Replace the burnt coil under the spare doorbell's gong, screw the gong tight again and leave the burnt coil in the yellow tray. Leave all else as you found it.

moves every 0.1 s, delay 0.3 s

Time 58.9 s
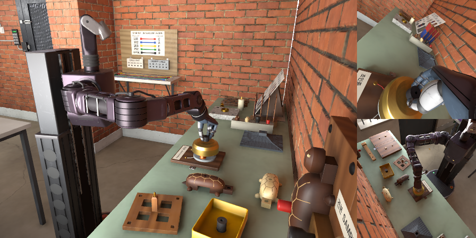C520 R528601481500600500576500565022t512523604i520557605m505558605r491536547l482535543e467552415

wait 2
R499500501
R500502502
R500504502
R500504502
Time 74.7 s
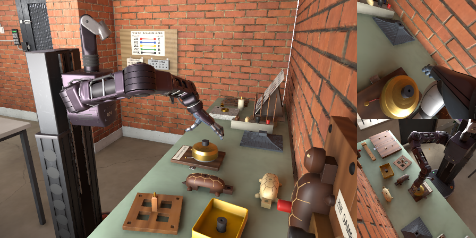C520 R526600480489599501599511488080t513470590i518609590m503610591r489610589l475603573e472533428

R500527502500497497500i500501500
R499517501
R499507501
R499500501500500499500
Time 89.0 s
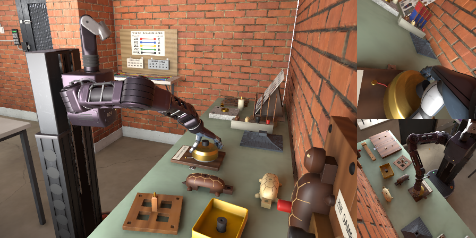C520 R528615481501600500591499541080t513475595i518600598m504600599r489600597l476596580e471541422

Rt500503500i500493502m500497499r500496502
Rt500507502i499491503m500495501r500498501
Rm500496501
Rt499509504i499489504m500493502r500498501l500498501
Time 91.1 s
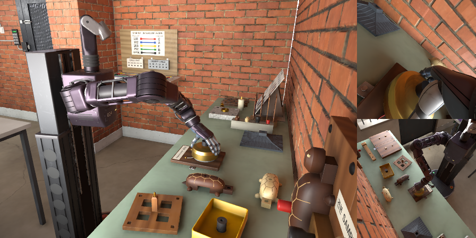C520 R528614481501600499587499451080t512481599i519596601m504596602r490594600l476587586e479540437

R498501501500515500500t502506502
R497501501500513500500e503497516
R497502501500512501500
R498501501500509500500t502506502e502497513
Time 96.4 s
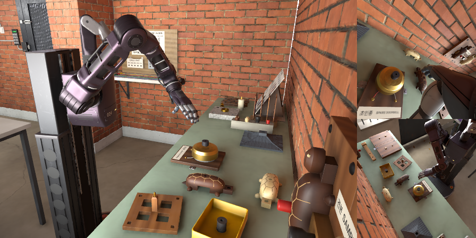C520 R507582486500600500564500423080t513470591i518608591m503609593r490609589l475603573e462500456

done
